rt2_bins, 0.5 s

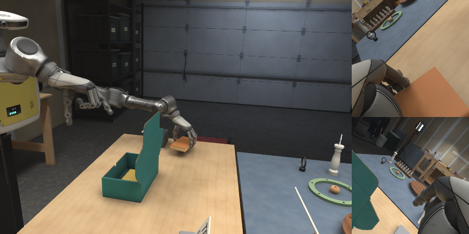R 601 -257 371, 23 8 -97, 91 33 25, 73, tips 9 -10 133, 16 112 134, 7 47 80, -11 44 72. L 785 375 56, 1 0 -100, -97 25 -1, 85, tips 11 -2 134, 25 -103 136, 7 -103 135, -11 -104 131. Base. Camera 996 -939 601, -18 94 -29, 98 20 4

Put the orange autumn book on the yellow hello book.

0 128 128 128 128 128 128 75 128 128 128 128 128 128 128 128 128 128 128 128 67 62 164 128 128 141 83 128 128 128 128 128 128 128 128 128 128 128 128 128 128 128
